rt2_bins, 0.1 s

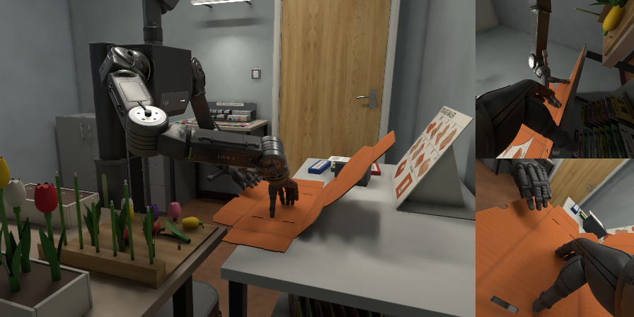R 535 -185 62, 1 3 -100, 13 99 3, 81, tips 13 -12 103, 18 89 104, 4 89 104, -11 90 102, -24 88 86. L 419 -69 66, 70 -23 -67, -33 73 -60, 81, tips 14 11 103, 18 -88 105, 4 -89 106, -10 -90 102, -23 -88 86. Base. Camera 723 -1075 413, -32 92 -23, 95 33 0

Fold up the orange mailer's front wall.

0 128 128 128 128 128 128 0 128 128 128 128 128 128 128 128 128 128 128 128 128 128 128 131 127 138 128 134 128 0 128 128 128 128 128 128 128 128 128 128 128 128 128 128 128 128 128 128
